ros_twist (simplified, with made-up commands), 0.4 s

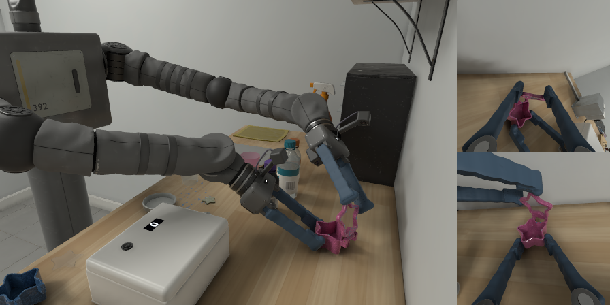R 782 101 21, 78 26 -57, 32 -95 0, 46. L 845 124 103, 61 -64 -46, -35 -75 57, 46. Camera 920 -419 385, -51 78 -35, 84 55 0

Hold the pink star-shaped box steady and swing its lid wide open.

right_twist: {linear: {x: 0.000, y: 0.000, z: 0.000}, angular: {x: 0.00, y: 0.00, z: 0.00}}
right_gripper: {position: 0.032}
left_twist: {linear: {x: 0.039, y: -0.013, z: 0.001}, angular: {x: 0.05, y: 0.17, z: 0.41}}
left_gripper: {position: 0.032}
